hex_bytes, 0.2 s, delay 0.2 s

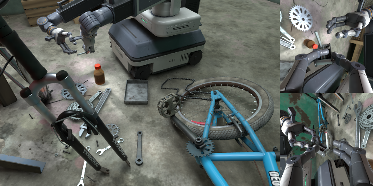R -357 519 967, 76 26 -59, -34 94 -2, 34, tips 0 -26 146, 12 25 146, -12 25 146. L -276 486 934, -31 71 63, -33 -70 63, 20, tips 0 21 145, 12 -2 140, -12 -31 147. Camera 821, 0 66 75, 100 0 0

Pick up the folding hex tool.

80C80286F8047F37FECDA8008228008007E68008007E6800800800800800800800F55800800800800800800800800800
